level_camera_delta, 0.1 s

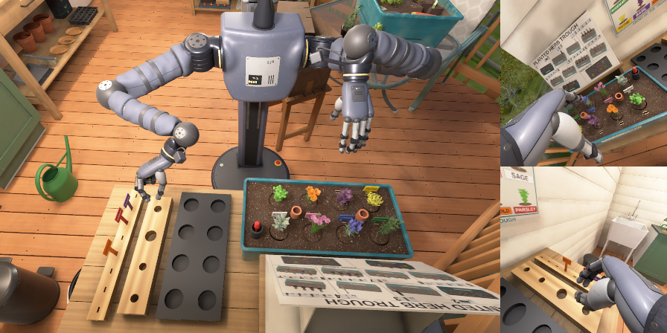R -272 708 378, -5 88 -47, -97 -15 -17, 14, tips 15 33 125, 24 61 126, 6 62 126, -10 40 66, -21 39 60. L 259 508 476, 0 100 0, -7 0 100, 96, tips 15 12 123, 21 -106 124, 4 -106 125, -13 -107 122, -28 -104 102. Base. Camera 1699, 3 82 57, 100 -4 0

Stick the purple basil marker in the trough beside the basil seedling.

R502499500500500500499t500500500i500500500m500500500r500500500l500500500 L502500501500500500500 B503500484
